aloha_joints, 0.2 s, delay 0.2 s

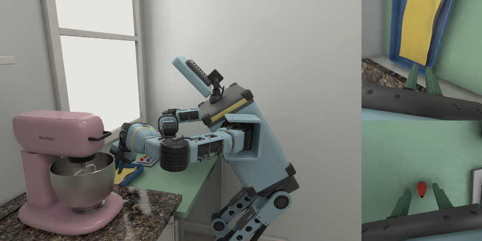R joints 111 24 -88 122 82 -93 27, 374 -51 28, 0 0 -100, 94 -33 0, 48. L joints 124 46 -89 102 78 -73 -51, 601 198 115, 40 -15 -91, -85 31 -42, 18. Torso joints 362. Base. Camera 283 1302 609, 2 -97 -24, -100 -1 -3
[2.157, 0.797, -1.554, 1.789, 1.357, -1.270, -0.888, 0.16, 1.938, 0.417, -1.531, 2.126, 1.432, -1.627, 0.470, 0.44, 0.362, 0.000, 0.000, 0.000]

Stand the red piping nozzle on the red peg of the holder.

[2.157, 0.797, -1.554, 1.789, 1.357, -1.270, -0.888, 0.16, 1.920, 0.418, -1.547, 2.122, 1.404, -1.616, 0.467, 0.44, 0.362, 0.000, 0.000, 0.000]
